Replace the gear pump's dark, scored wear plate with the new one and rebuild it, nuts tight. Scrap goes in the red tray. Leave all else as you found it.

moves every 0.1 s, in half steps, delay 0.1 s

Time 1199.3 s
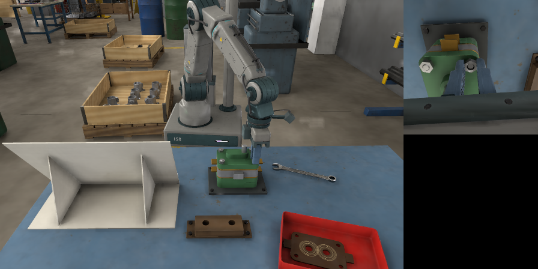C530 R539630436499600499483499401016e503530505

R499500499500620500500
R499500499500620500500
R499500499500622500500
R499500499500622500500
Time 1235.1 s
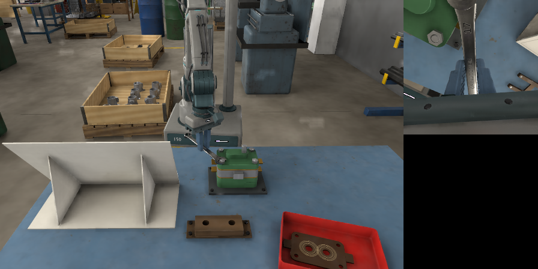C530 R499631456499600500420499440016e493520527

R482498514
R478498518
R480500517
R486500509
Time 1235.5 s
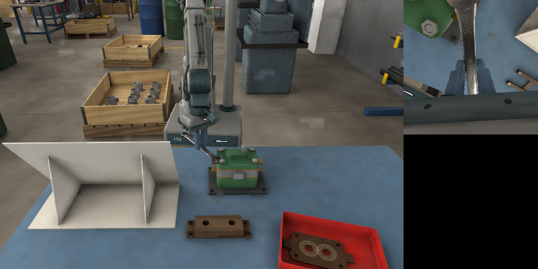C530 R495631458499600500420499440016e492520529

hold
R500498500
hold
R500496500
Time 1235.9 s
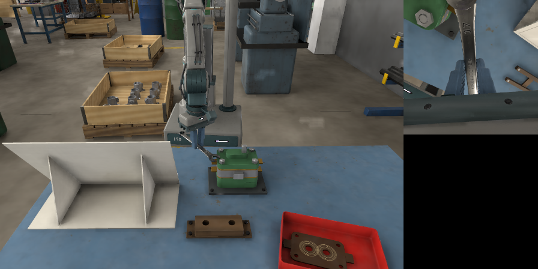C530 R494631459499600500420499440016e492520530

R499480499500498500500
R497466494500494500500
R485468484500480500500
R475484474500468500500
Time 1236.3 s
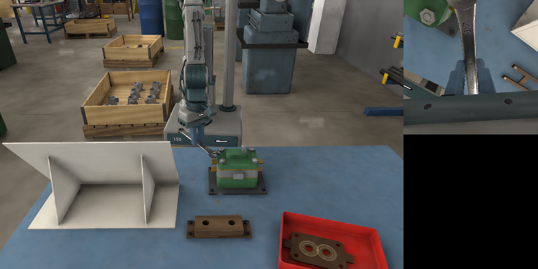C530 R493626458499600500424499435016e492519531

R475506474500470500500
R482522484500480500500
R493528493
R499524499
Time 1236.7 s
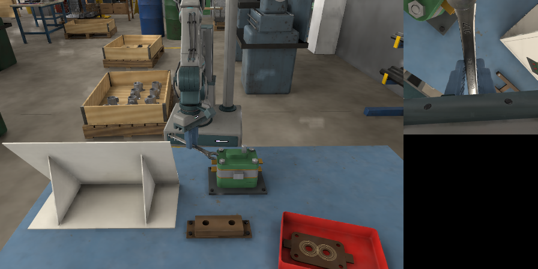C530 R489629454499600500435500424016e491520526

R504512498
R510504495
hold
hold
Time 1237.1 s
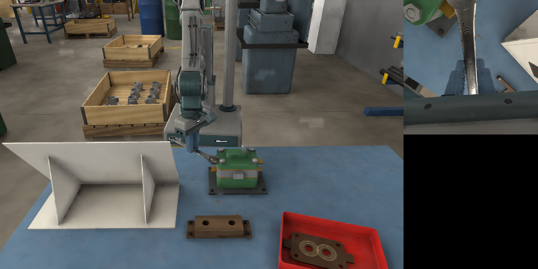C530 R490631453499600500435500424016e491521525

R501498501
hold
hold
R501498501
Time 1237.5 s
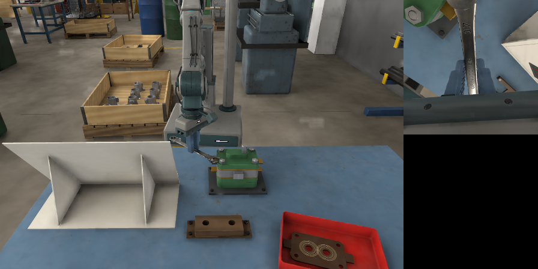C530 R491631453499600500435500424016e491521525

R503498503
R508498500
R510498498
R508500500500498500500
R507500504500500500500
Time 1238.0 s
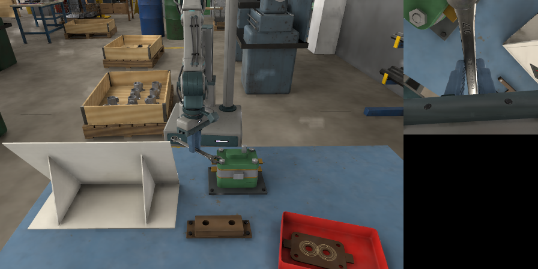C530 R492631453499600500435500424016e492521525

R509500508500506500500
R515498511500512500500
R523498516500524500500
R528498517500530497500
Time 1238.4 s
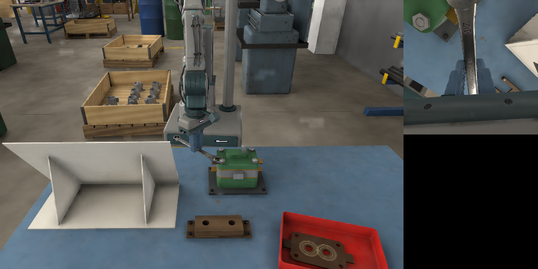C530 R494631455498600500429499429016e493520527

R519500512500520497500
R507500507
hold
R501498501
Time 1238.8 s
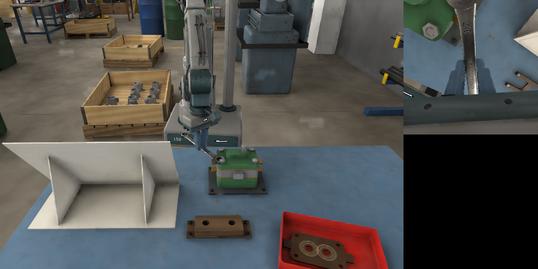C530 R497631456499600499421499439016e493520528

hold
R507498495
R512500492
R510500492
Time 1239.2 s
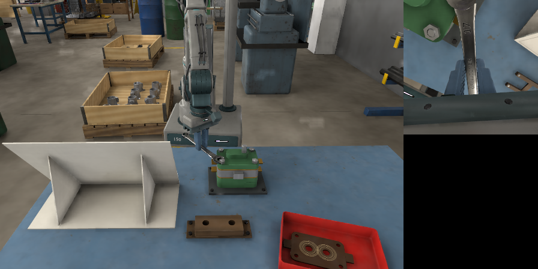C530 R498631455499600500421499439016e493520527

R506500500500500500500
R510498509500512500500
R521498516500524500500
R526498518501528499500
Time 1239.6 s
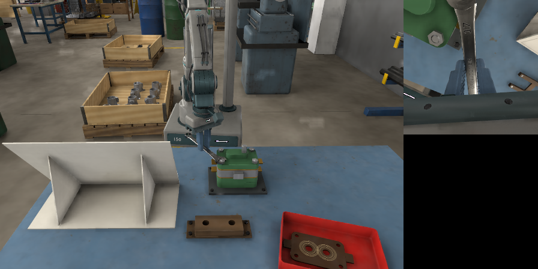C530 R500631456498600499415498448016e494520528

R532498521501530499500
R536498519501530499500
R538498518501528499500
R530498514503518497500
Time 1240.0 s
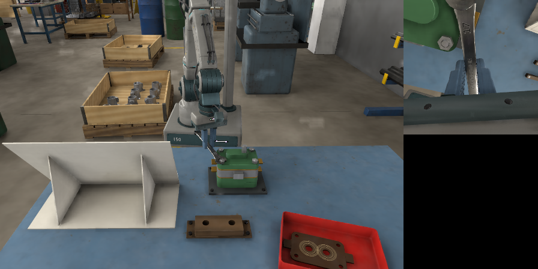C530 R505631459497600499406497467016e495520529

hold
hold
R515498508501498496500
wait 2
R504498504503494497500
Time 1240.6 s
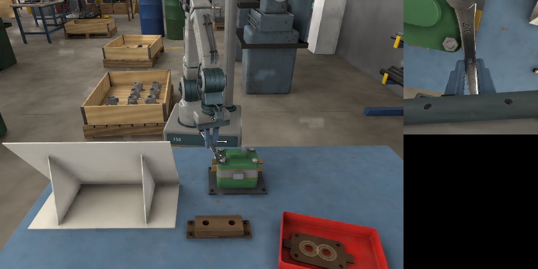C530 R506631459498600499405497469016e495520530

R496498502503492497500
R494498500
R494500503500494497500
R491500510
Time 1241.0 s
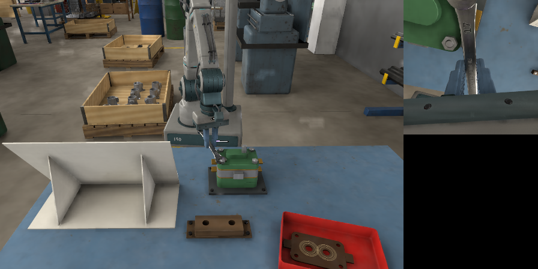C530 R505631459499600500406499465016e495520529

R485500519500498500500
R483498522
R484498521
R491498513
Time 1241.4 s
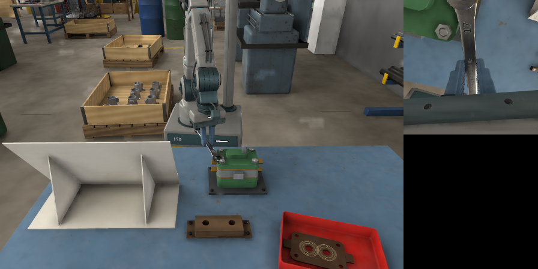C530 R502631463499600500407499464016e494519533

hold
hold
hold
R500480500
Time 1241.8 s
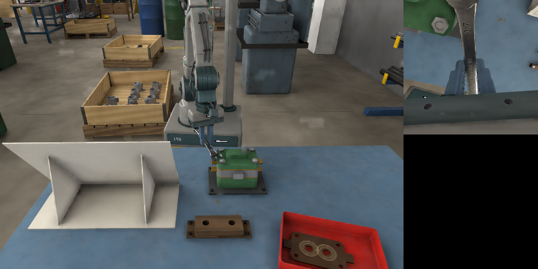C530 R501631463499600500406499465016e493519533

R498460496
R488450481500498500500
R473454462500492500500
R459468441500466500500
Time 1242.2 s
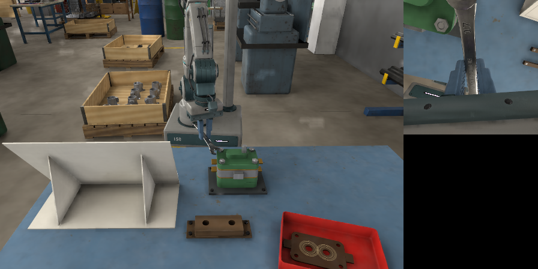C530 R499622460499600500407499462016e493518535

R451480429500434500500
R451496429500412500500
R456506436500402500500
R462518444499402501500e496516445
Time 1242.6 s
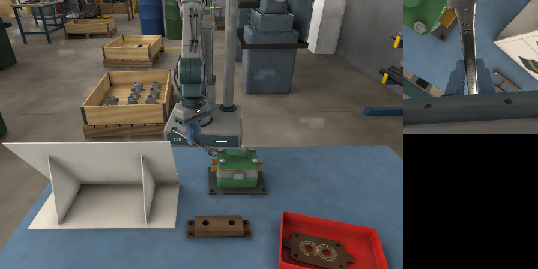C530 R489620446500600501442500418016e491521524

R468528452499410501500
R479536470499440501500
R488538486497472500500
R497534497499490499500
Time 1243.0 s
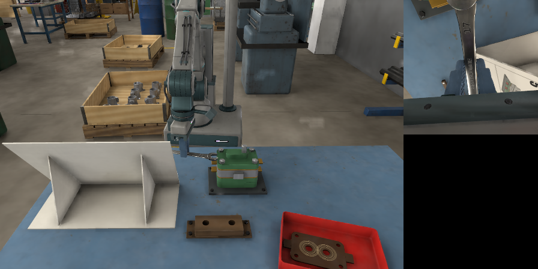C530 R484627439499600500484500401016e490524515

R501526501
R506514503
R511504502
R510498501
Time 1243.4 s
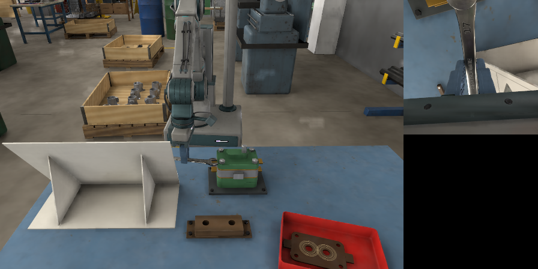C530 R485631439499600500485500401016e490525513

hold
hold
R500496500
hold
R507496501
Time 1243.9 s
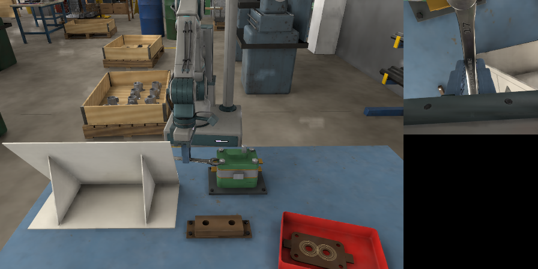C530 R485630439499600500485500401016e490525514

R514498502
hold
R507500501500500500500
hold
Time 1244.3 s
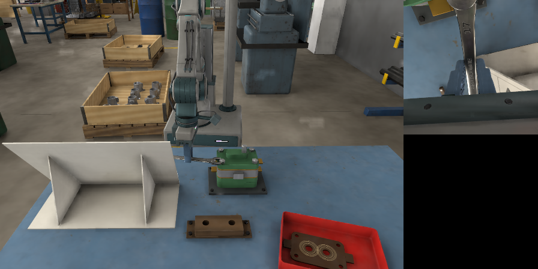C530 R487630439499600500485500401016e491525514

R500498500
R503498500
R510498501
R517500505
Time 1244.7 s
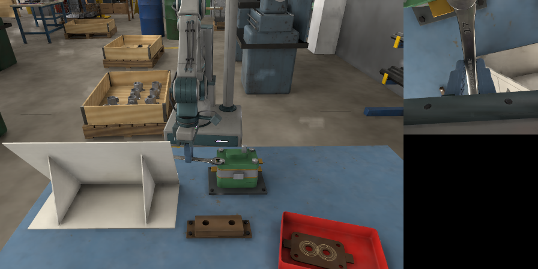C530 R488630439499600500485500401016e491525514

R514500505
R506500505500502500500
R502498513501510499500
R504498522501520499500
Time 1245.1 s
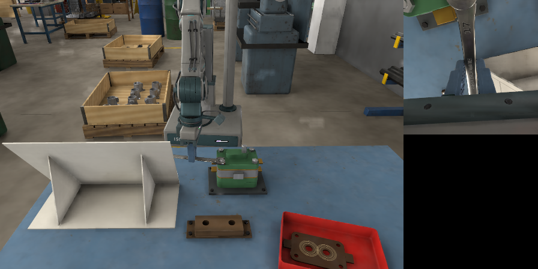C530 R490630441499600500481499402016e492524515

R504498528500526500500
R509498535503532500500
R512498538503532500500
R512498538503530500500
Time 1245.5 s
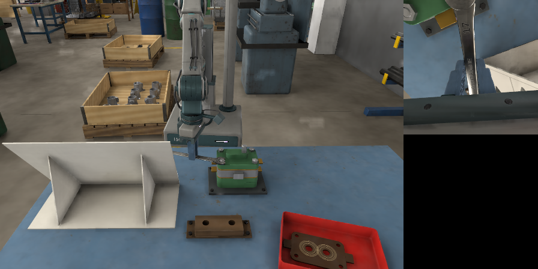C530 R491630444499600498465498406016e492523519

R516498539504530498500
R518498540504530498500
R520498540506530497500
R522498539506528497500
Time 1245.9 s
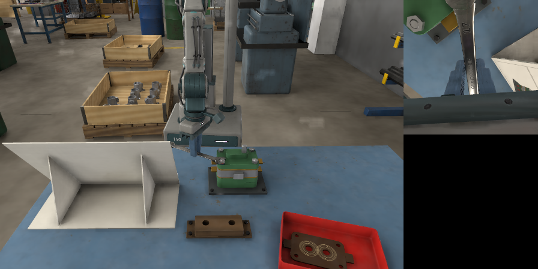C530 R493630449498600497444497417016e493521523

R519498530506518497500
hold
hold
R502498507506494497500
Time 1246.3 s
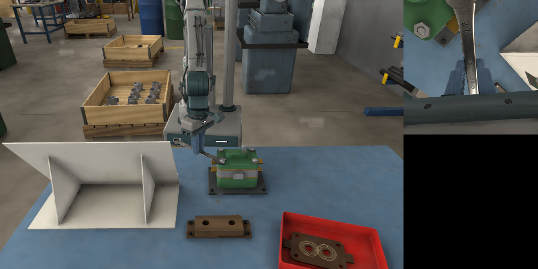C530 R495630451498600497438497421016e494521525

R494498497506488497500
R494498495504488498500
R493500499
R488500505
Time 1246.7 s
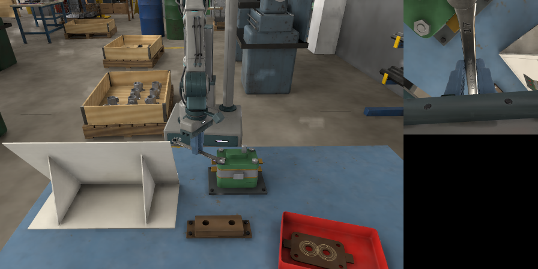C530 R494630450499600499443499418016e493521523

R481500509
R474498511
R475498510
R483498507
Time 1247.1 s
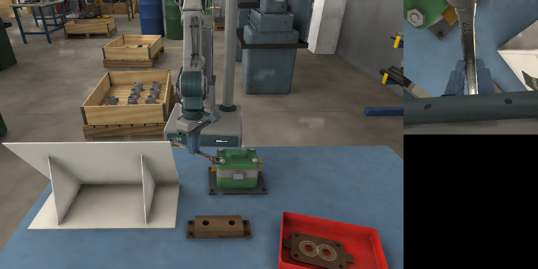C530 R490630451499600500443499418016e492521524

hold
hold
hold
R500480500
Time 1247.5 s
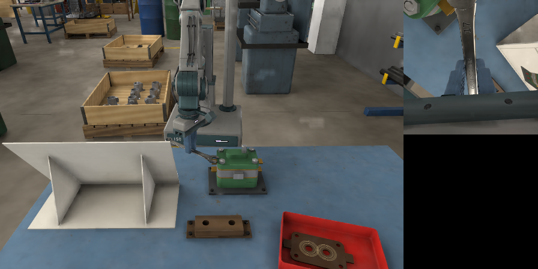C530 R488630452499600500443499418016e492521524

R499462499500492500500
R493460496500468500500
R485476492500442500500
R480492490500424500500
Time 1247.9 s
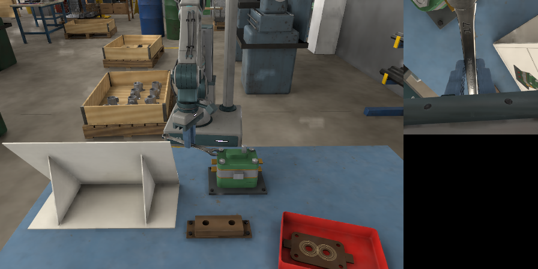C530 R487624451499600500462500407016e491520527

R480506490500424500500
R486520495500446500500
R493530496499472501500
R497530500499490501500
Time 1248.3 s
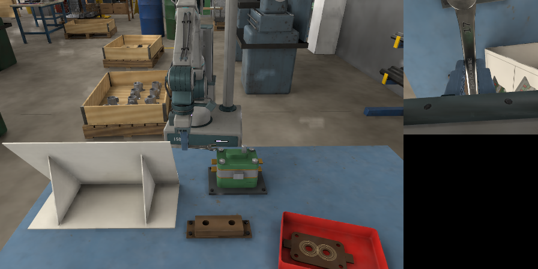C530 R484627450499600500501500400016e490521524

R500524500
R506512503
R510504504
R510500504
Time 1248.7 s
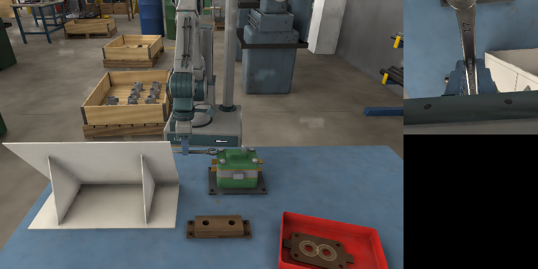C530 R485631450499600499502499400016e490521522

hold
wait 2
R499496501
hold
R504496501
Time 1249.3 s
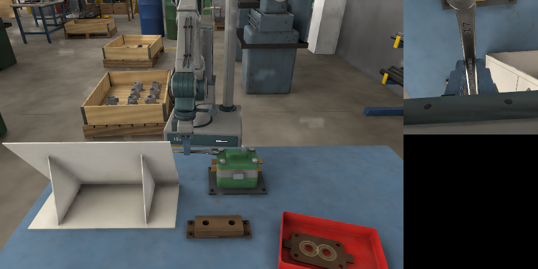C530 R485630450499600499502499400016e490521523

R509498502
R506498505
R502498507
R501498511501506499500
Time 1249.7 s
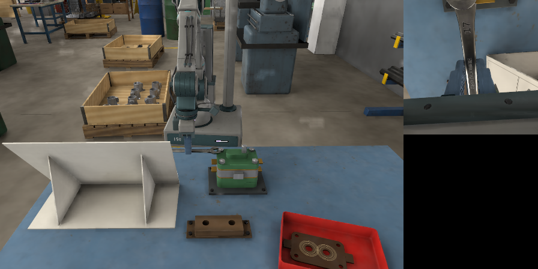C530 R486630451499600499501499400016e490521524

R504500517501512499500
R508498526501524499500
R509498532500530500500
R507498522500522500500
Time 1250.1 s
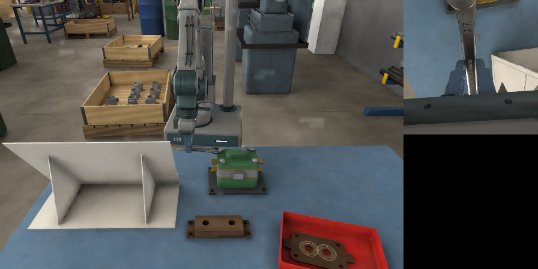C530 R487630455499600499488499401016e491520527

hold
hold
hold
R509498502
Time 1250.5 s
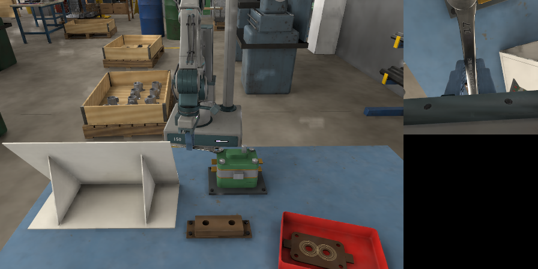C530 R488630456499600499481499402016e491520528

R516500501
R513500501
R506500503503500500500
R502498513501512499500
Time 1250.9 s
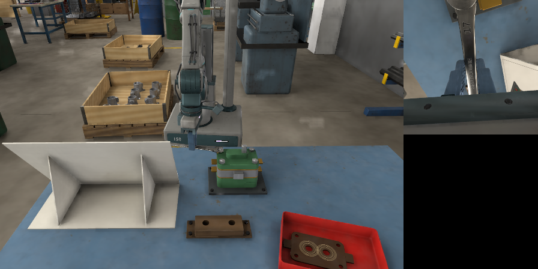C530 R490630457499600499481499402016e491520528

R505498524500524500500
R509498529500532500500
R510498531501532499500
R513498530501532499500
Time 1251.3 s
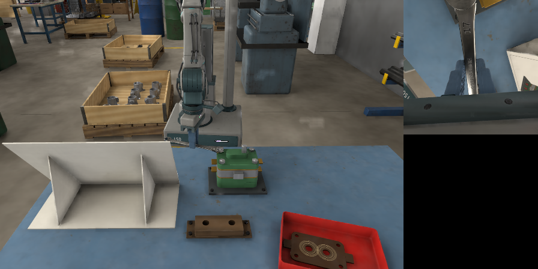C530 R491630461499600499461499408016e492519532

R513498530501532499500
R516498530501532499500
R519498530501532499500
R521498530501532499500
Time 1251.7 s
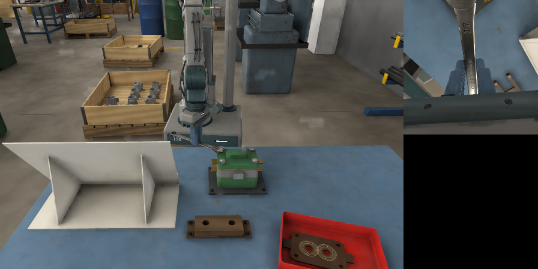C530 R494630466498600499440498420016e492518537

R523498529503532497500
R524498527503532497500
R527498527503534497500
R528498525503534497500
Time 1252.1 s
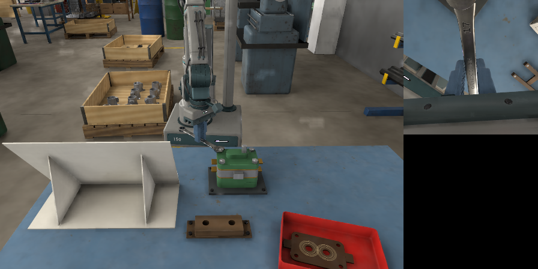C530 R497630470498600499425498434016e492518540

R531498525503532497500
R534498522503532497500
R535498521501534499500
R536498519501532499500
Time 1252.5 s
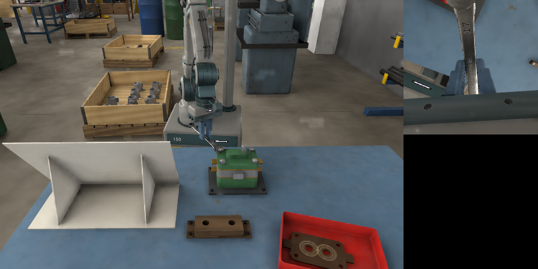C530 R502630473498600499411498454016e492517543

R539498516501532496500
R540498515501532496500
R543498512501534496500
R544498510501534496500
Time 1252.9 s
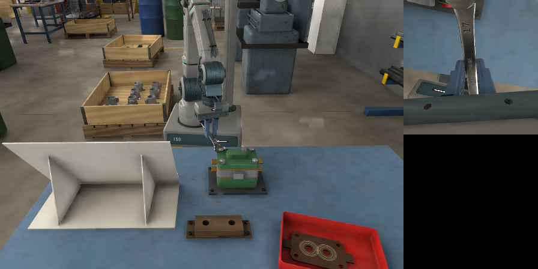C530 R507630475497600499403497476016e493517543

R544498508501530496500
R534498504501520496500
R524498503
hold
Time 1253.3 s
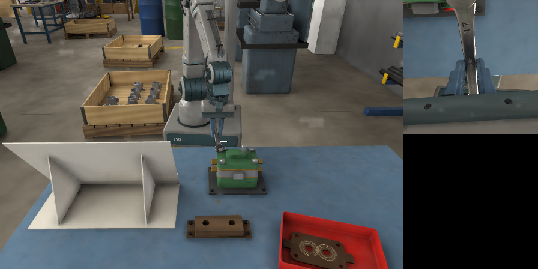C530 R512630476497600500400497494016e493517543

hold
R507498501500496494500
R496498502500492494500
R494498500
R494498503
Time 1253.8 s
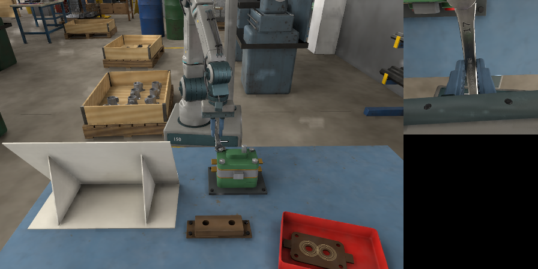C530 R511630476499600500400499491016e493517543

R495498512
R493498520
R489498525
R490500523
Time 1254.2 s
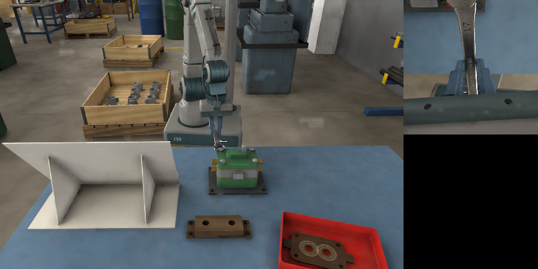C530 R510630480499600499401499490016e492517547

R494500516
hold
hold
hold
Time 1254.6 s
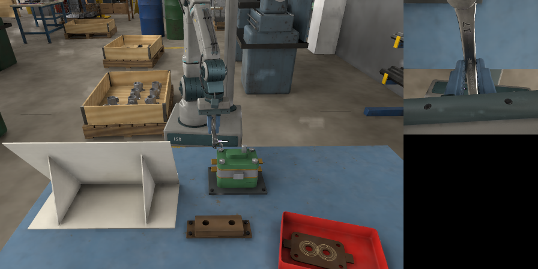C530 R509630482499600500400499490016e492517549

R503474500
R503450500
R511436497500504500500
R525438490500510500500
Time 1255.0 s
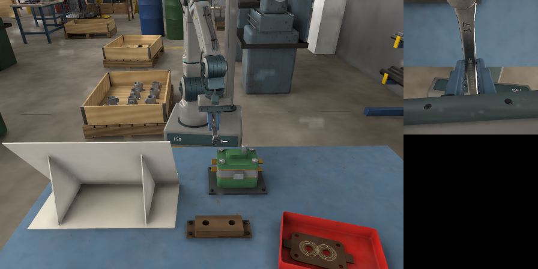C530 R509624482499600499400499491016e491517554

R551444479500520500500
R573450469500530500500
R589460461503536500500
R593468460501538499500
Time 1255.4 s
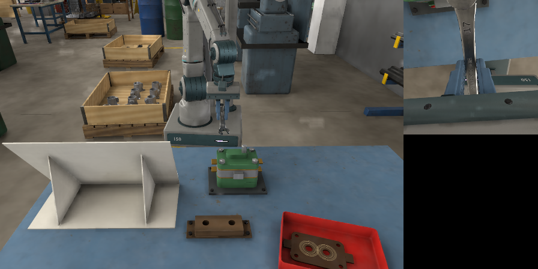C530 R523611475499600500401499511016e493517550

R596478460500538500500
R597486461499540499500
R597500461499540499500
R589510464499536499500
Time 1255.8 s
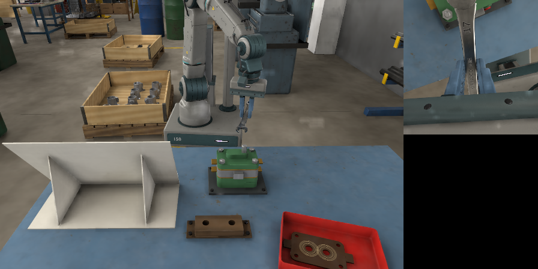C530 R541608468499600500406499535016e498519536

R565528473500526500500
R540542482500516500500
R515560492499508499500e523510472
R503568497e519510479
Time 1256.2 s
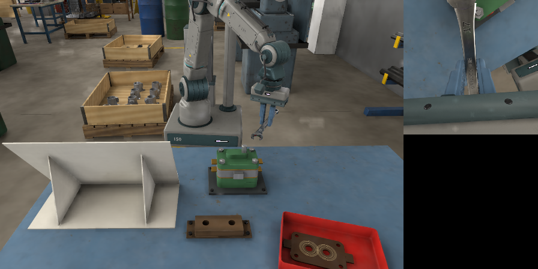C530 R553615463499600500414499550016e504522526

R499564501
R497552500500500500500
R497538500
R497528500
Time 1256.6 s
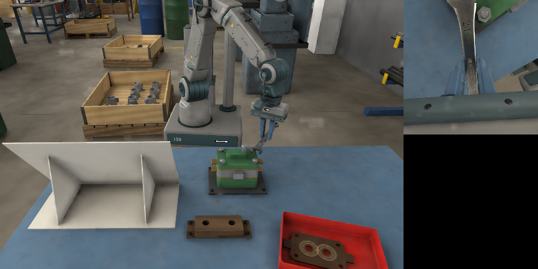C530 R553628463499600500414499551016e507523521

R497514494
R497504489
hold
hold
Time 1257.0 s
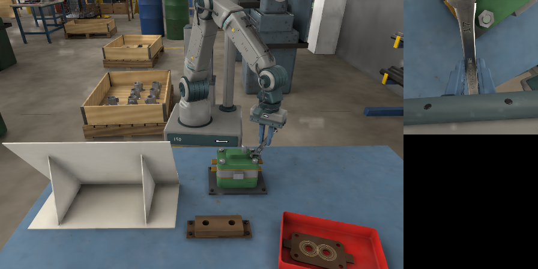C530 R552631461499600500414499551016e508524520

hold
hold
hold
R498498493
R496498486
